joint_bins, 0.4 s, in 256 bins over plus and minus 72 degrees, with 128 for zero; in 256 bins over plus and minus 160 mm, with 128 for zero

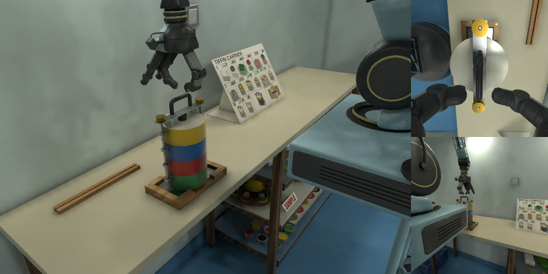R joints -9 12 9 122 -2 47 20, 546 149 313, -1 1 -100, 100 -2 -1, 33, tips 0 -29 158, 30 123 159, 0 27 160, -30 125 157. Torso joints 557. Base. Camera -72 759 592, 59 -67 -45, -76 -64 -4

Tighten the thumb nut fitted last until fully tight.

136 128 130 131 126 125 94 55 128 128 128 128 128 128 128 128 128 128 128 128 128 128 128 128
